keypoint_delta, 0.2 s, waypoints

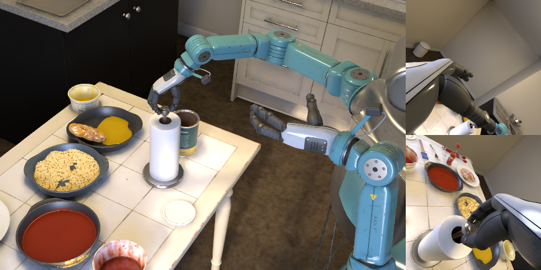R -54 1006 1330, 1 100 1, -96 1 -27, 27, tips 15 25 124, 22 67 125, 5 66 126. L 199 614 844, -28 0 96, 95 -12 28, 96, tips 15 12 123, 21 -106 124, 4 -106 125. Camera 2040, 4 64 77, 100 -6 0

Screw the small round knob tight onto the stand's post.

R499501502486500479514500515t500503499i500497499m500499500 L500500500
